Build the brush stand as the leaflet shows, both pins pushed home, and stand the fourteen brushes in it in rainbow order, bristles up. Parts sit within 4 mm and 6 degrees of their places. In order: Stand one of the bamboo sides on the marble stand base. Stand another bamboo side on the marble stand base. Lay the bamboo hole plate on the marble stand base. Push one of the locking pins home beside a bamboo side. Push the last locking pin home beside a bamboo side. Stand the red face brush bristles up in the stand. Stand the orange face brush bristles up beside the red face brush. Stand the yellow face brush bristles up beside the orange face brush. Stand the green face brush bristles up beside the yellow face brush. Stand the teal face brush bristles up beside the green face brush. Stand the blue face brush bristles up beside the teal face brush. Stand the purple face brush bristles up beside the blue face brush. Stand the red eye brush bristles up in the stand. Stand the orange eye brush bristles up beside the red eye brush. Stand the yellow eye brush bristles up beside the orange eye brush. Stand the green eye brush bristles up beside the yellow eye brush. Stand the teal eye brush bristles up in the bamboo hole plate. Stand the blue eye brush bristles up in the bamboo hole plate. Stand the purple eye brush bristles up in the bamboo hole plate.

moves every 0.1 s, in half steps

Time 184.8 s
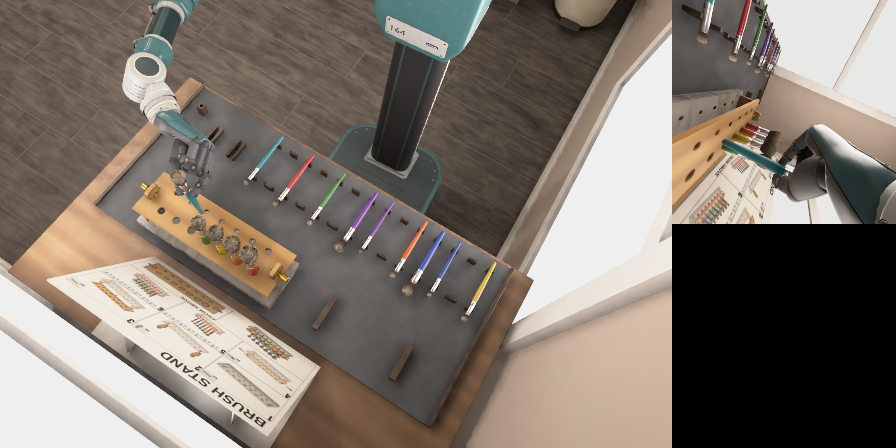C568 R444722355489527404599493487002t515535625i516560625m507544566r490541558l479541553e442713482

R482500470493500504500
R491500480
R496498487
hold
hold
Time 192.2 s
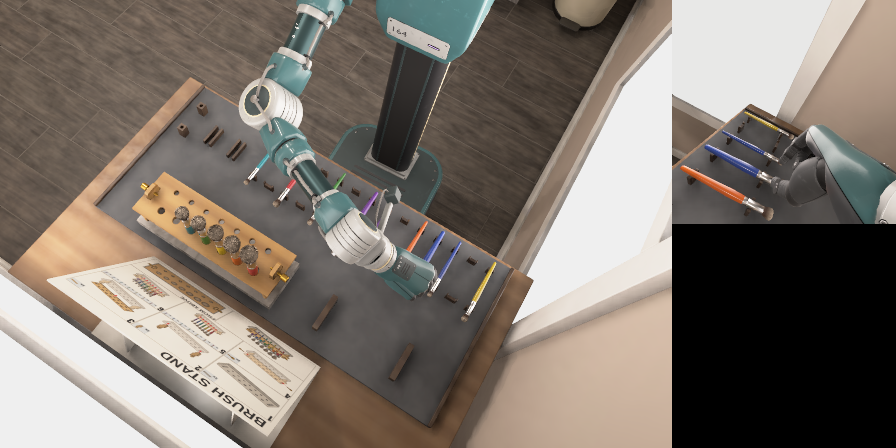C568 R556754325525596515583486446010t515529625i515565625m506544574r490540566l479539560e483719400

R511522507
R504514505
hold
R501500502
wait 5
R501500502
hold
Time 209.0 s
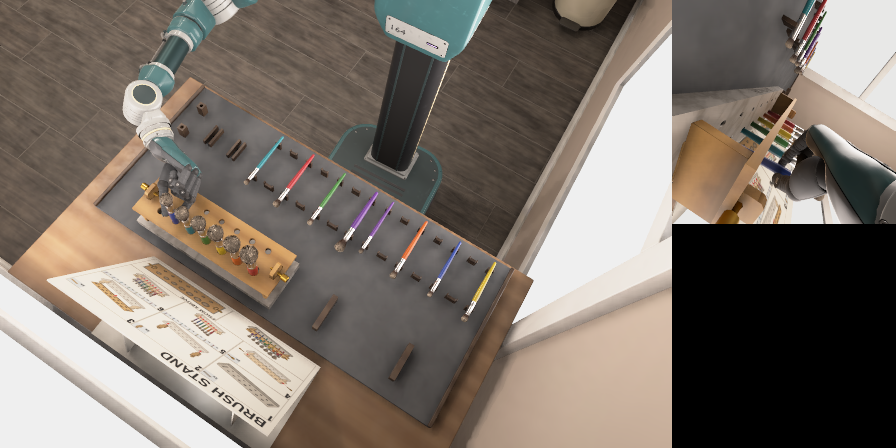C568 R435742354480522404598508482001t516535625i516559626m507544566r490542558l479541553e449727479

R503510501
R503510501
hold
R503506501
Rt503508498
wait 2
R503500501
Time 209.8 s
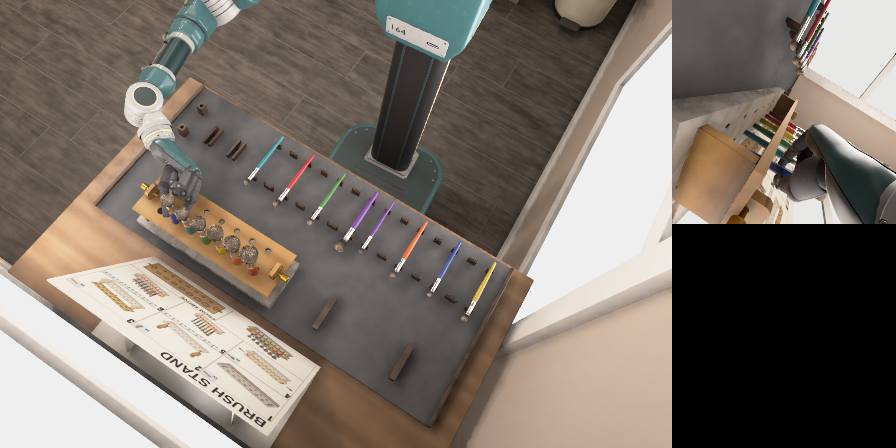C568 R435743354480521404598508482001t513535625i516559626m507544566r490542558l479541553e449728479

R503494501
R503490501
R504488501
R504488501
R503490501
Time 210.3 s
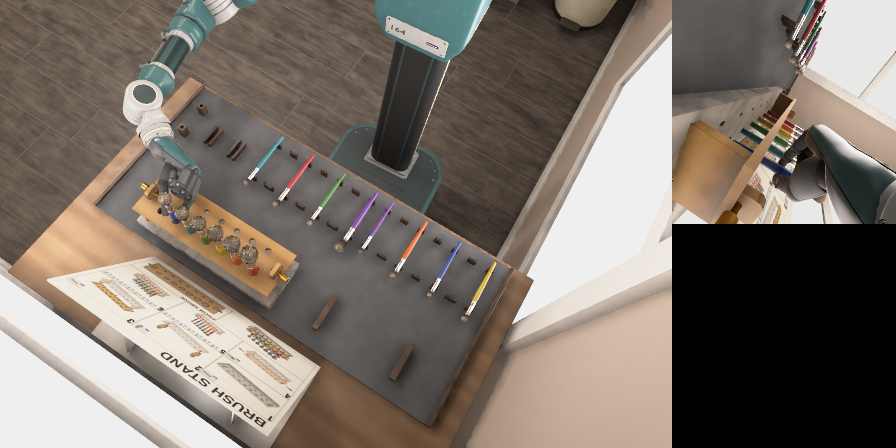C568 R435742354480522404598508482001t515535625i516559626m507544566r490542558l479541553e449727479

R503492501
hold
hold
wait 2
R503504501503500501500
R501510502503500503500
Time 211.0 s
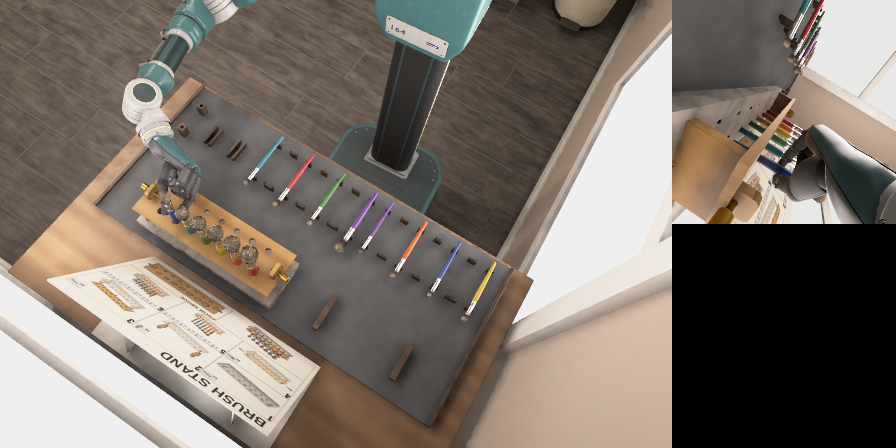C568 R435741354480522405598509482001t515535625i516559626m507544566r490542558l479541553e449727479

R501510502503500503500
R503508501
R503508501
R503510501e500500500
R504510501
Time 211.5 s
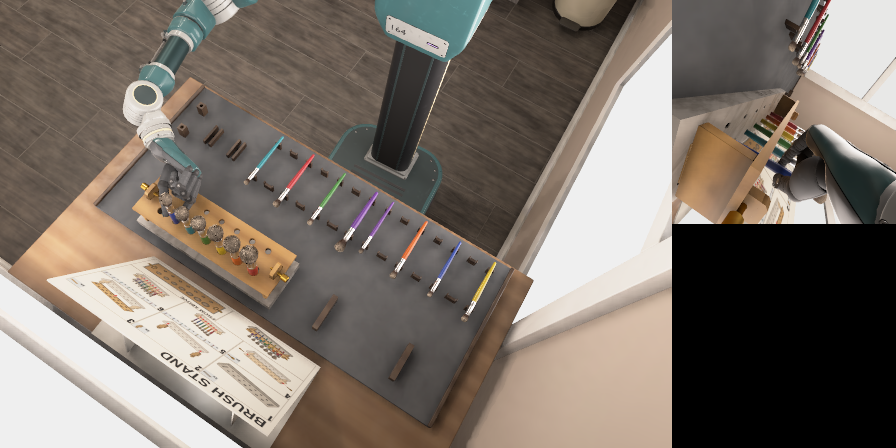C568 R435744354480523405598510482001t514535625i516559626m507544566r490542558l479541553e449727479

R502506499
hold
hold
hold
R503494501
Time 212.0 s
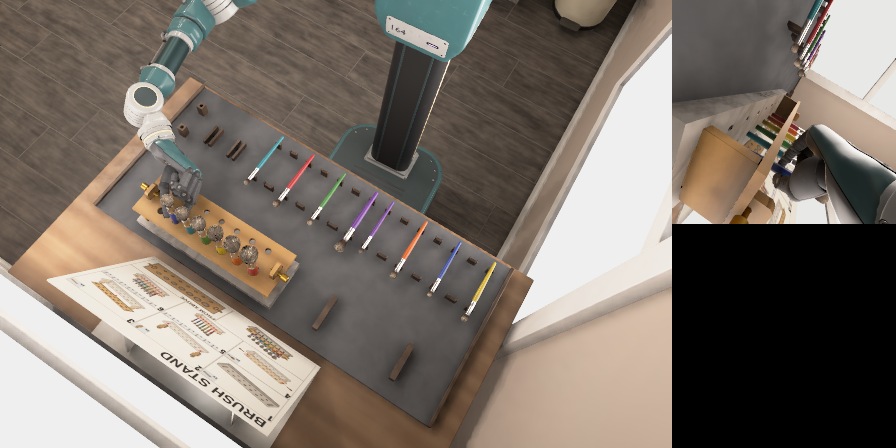C568 R435744354480523405598510482001t515535625i516559626m507544566r490542558l479541553e449727479

R503490501
R503486501
R503486501
R503486501
R504490501
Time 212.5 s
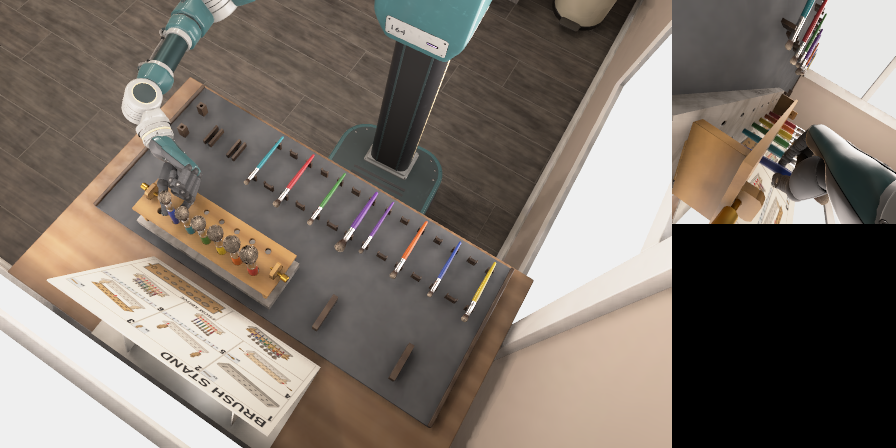C568 R435742354480523405598510482001t516535625i516559626m507544566r490542558l479541553e448726479

R504494501
hold
R502498499
hold
hold
hold
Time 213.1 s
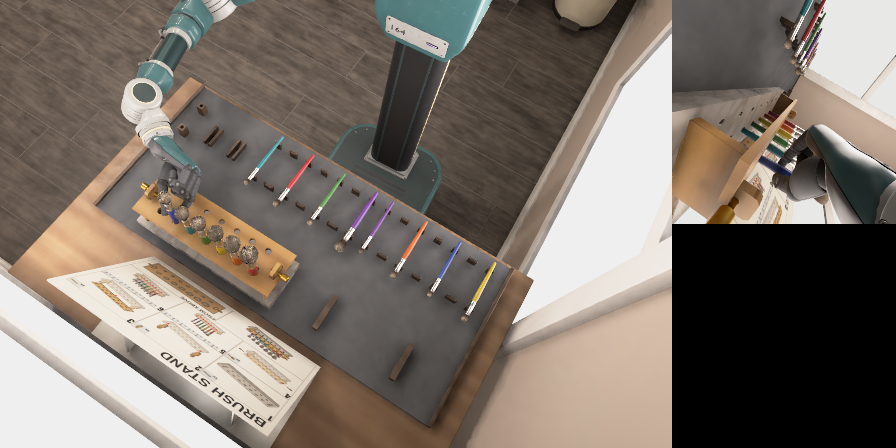C568 R435741354480523405598510482001t516535625i516559626m507544566r490542558l479541553e448726479

R503506501496500499500
R504512499493500498500
R504512499
R502508499498500501500
R503510501
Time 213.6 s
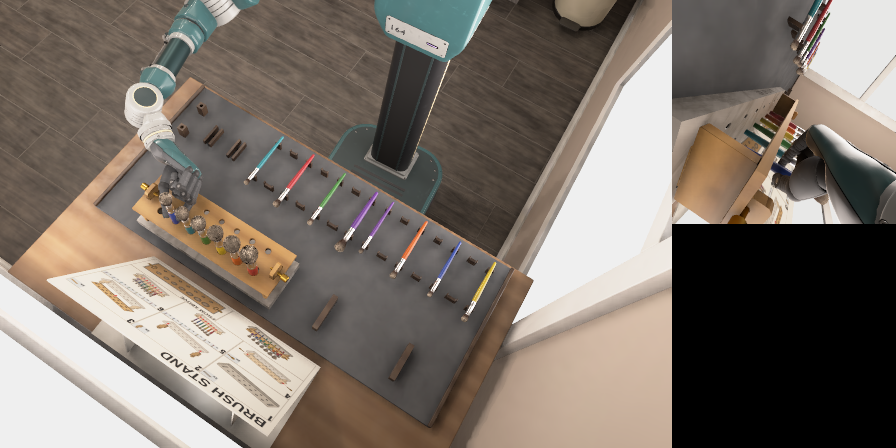C568 R435744354480520404598509482001t516535625i516559626m507544566r490542558l479541553e450728479

R503510501
R503506501
hold
hold
hold
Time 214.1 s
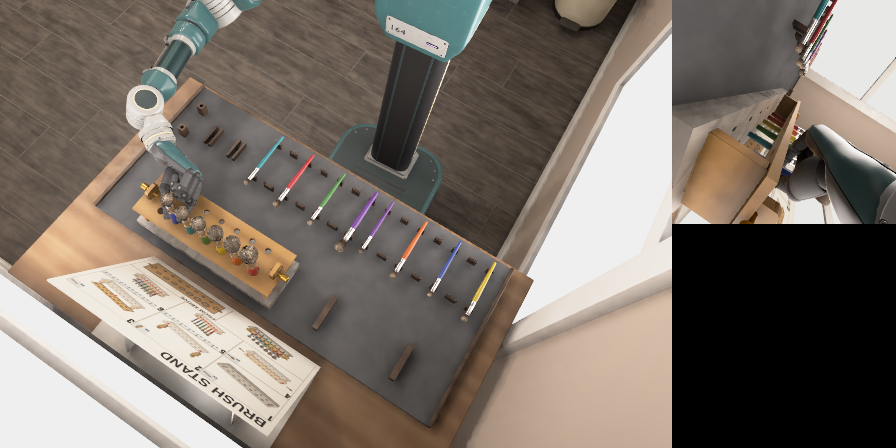C568 R435745354480520404598509482001t515536625i516559626m507544566r490542558l479541553e450729478

R503494501
R503490501
R503486501
R503486501
R503488501
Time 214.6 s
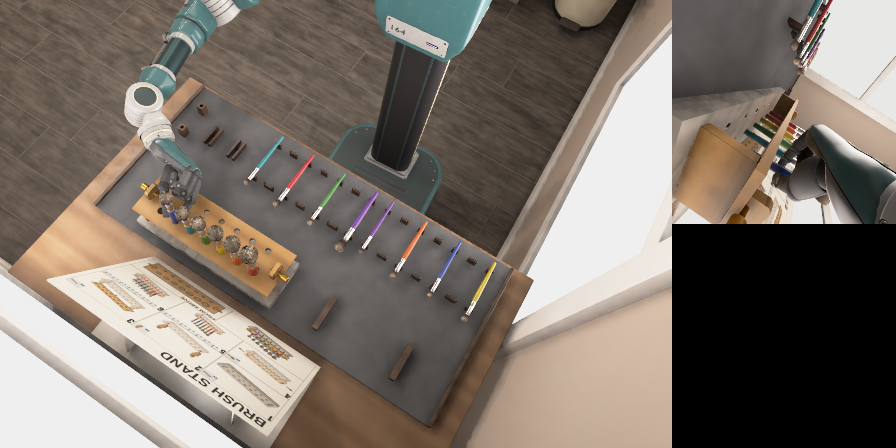C568 R435743354480520404598509482001t516536625i516559626m507544566r490542558l479541553e450728479

R504490499
R504492499
hold
hold
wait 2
R503506501501500496500
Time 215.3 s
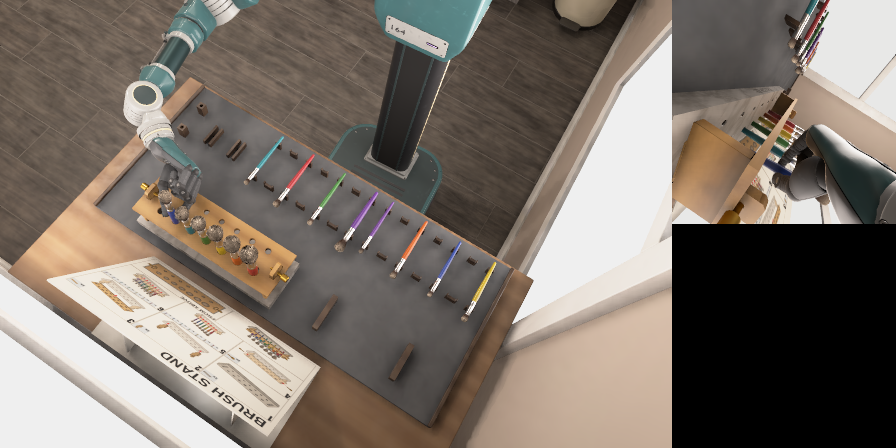C568 R435742354480520404598509482001t516536625i516559626m507544566r490542558l479541553e449728479

R501512502504500492500
R501512502
R503508501
R503510501
R503510501
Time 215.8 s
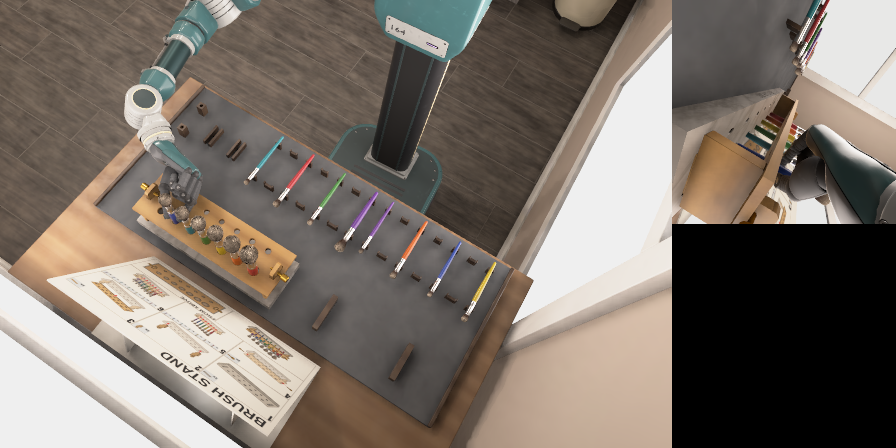C568 R435745354481522404598506482001t516536625i516559626m507544566r490542558l479541553e450729478

Re498498501
hold
hold
hold
R503494501
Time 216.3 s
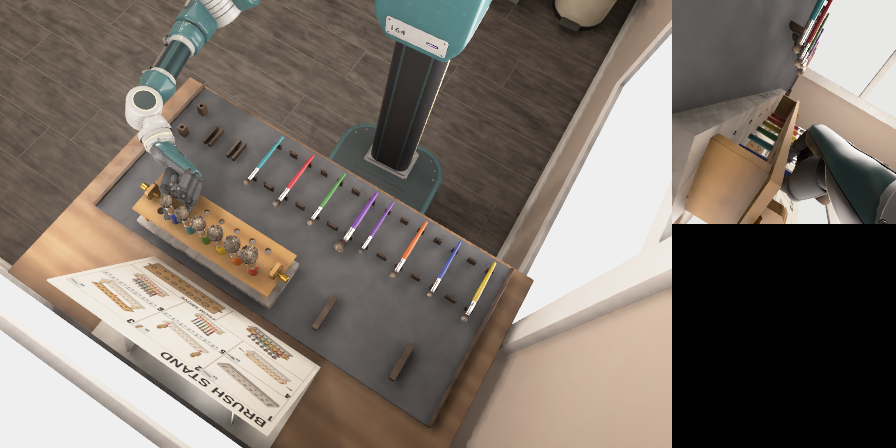C568 R435746354481523404598506482001t516536625i516559626m507544566r490542558l479541553e450729478

R503488501
R503486501
R503486501
R503488501
R504492499
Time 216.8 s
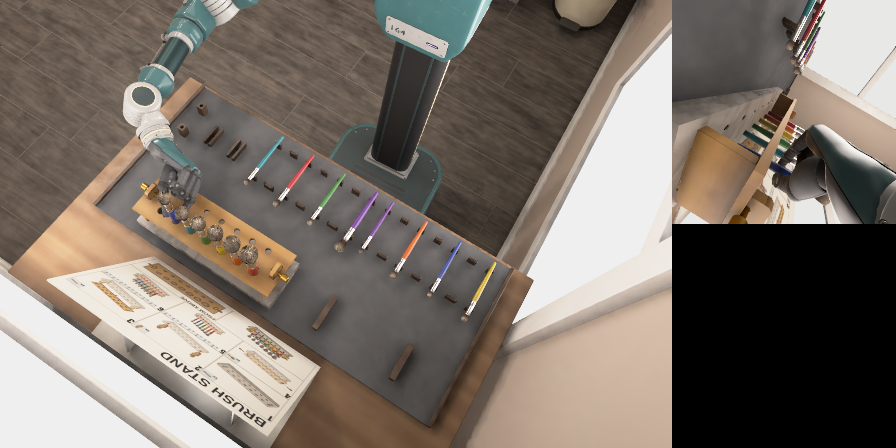C568 R435743354481522404598506482001t516536625i516559626m507544566r490542558l479541553e449728479

R504496499
hold
R503498501
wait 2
R503482501499500498500
R501466502
R501456502499500496500t500507498
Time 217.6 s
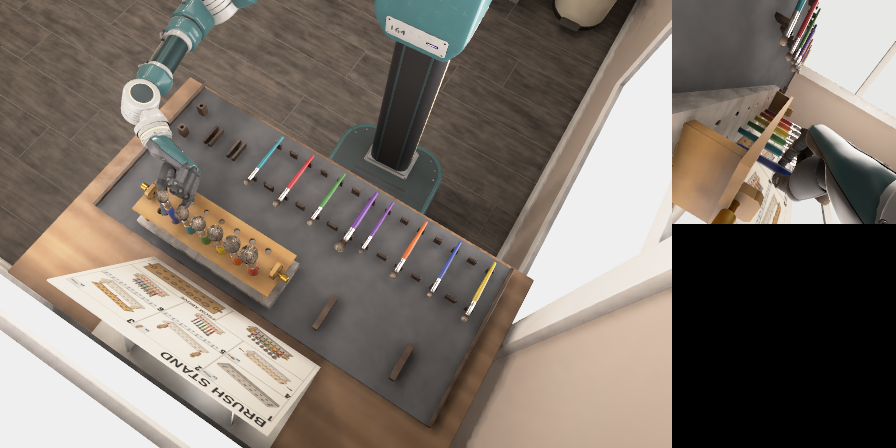C568 R435740354481522404598505482001t516536625i516559626m507544566r490542558l479541553e448727479

R501454502497500497500
R501452502497500497500e491482503
R501456502497500497500
R501464502
R503476501499500498500
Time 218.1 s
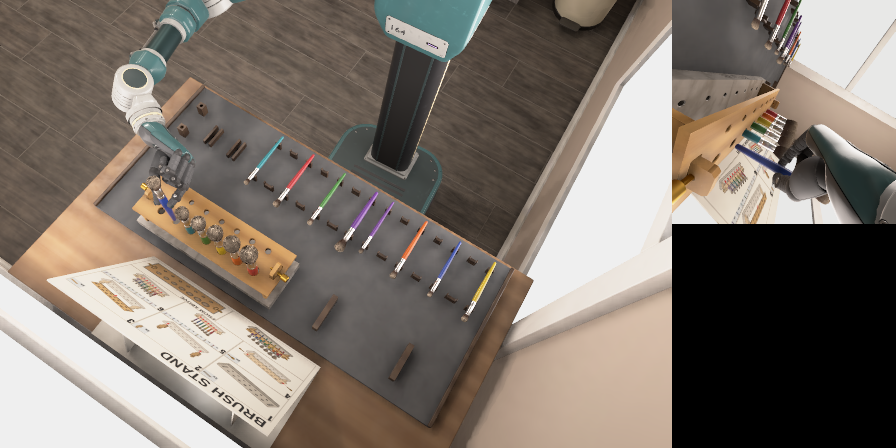C568 R434729354481521404598501481001t515536625i516559626m507544566r490542558l479541553e446723479

R503488501
hold
R503498501
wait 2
R503502501497500499500
R503508501497500497500
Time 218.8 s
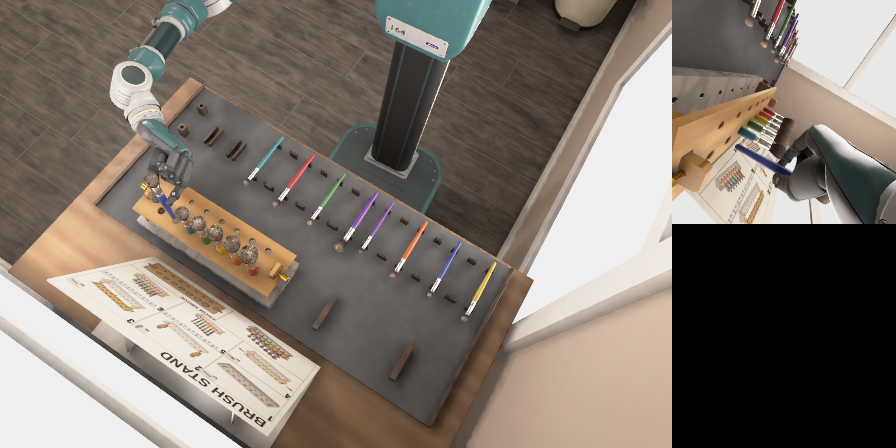C568 R434727354482520404598500481001t515536625i516559626m507544566r490542558l479541553e446723479

R503512501
R503512501
R504512501
R504512499
R504514499
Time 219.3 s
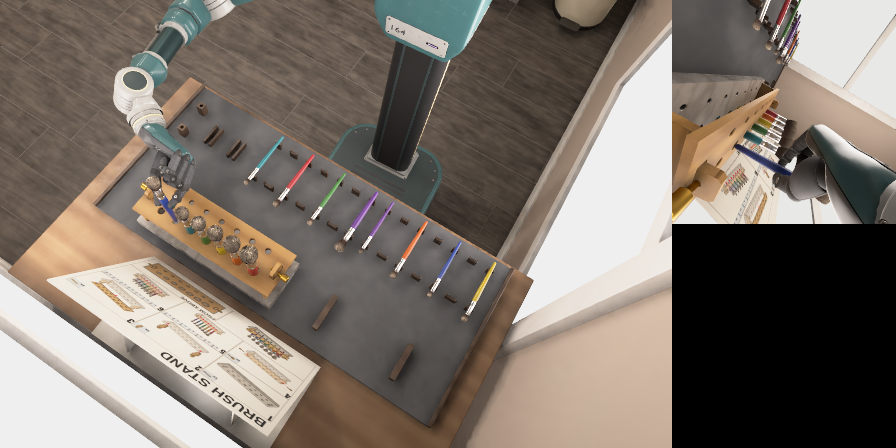C568 R434731354482520404598499481001t515536625i516559626m507544566r490542558l479541553e448725479

R502516499
R503520501
R502524499
R504528499501500502500e503508497
R506528498501500504500
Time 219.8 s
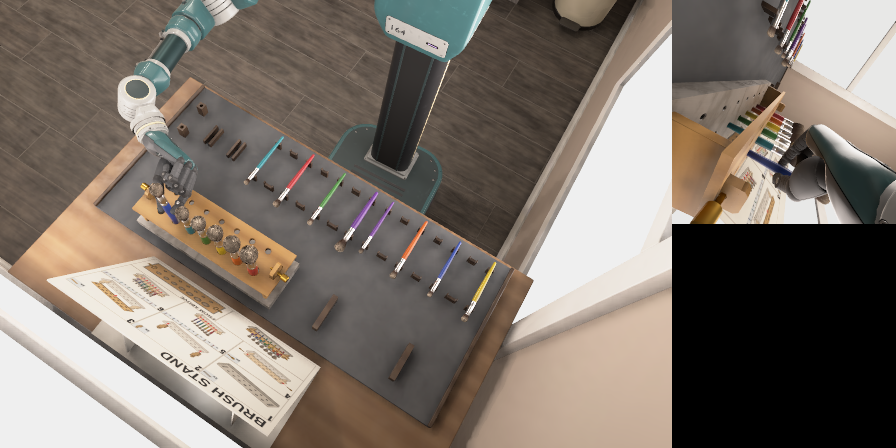C568 R434737354482520404598499481001t515536625i516559626m507544566r490542558l479541553e449728478

R506526498504500505500
R506524498504500505500
R504518499
R503514501501500502500
R503508501
